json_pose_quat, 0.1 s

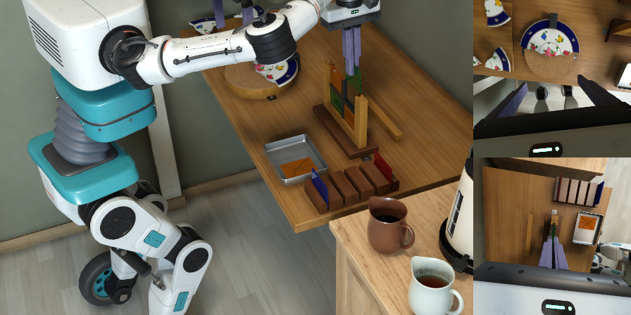R 512 -409 213, -3 -10 -99, -96 28 0, 3. L 435 -21 183, 0 0 -100, 0 -100 0, 128. Base. Camera -470 -1482 1131, 40 67 -63, 82 -57 -9
{"right": {"position": [0.512, -0.409, 0.213], "rotation": [0.044, 0.599, -0.799, 0.033], "gripper": 0.003}, "left": {"position": [0.435, -0.021, 0.183], "rotation": [0.000, 1.000, 0.000, 0.000], "gripper": 0.128}, "base": [0.000, 0.000, 0.000]}

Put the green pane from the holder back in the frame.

{"right": {"position": [0.511, -0.408, 0.207], "rotation": [0.043, 0.600, -0.799, 0.033], "gripper": 0.000}, "left": {"position": [0.434, -0.022, 0.183]}}
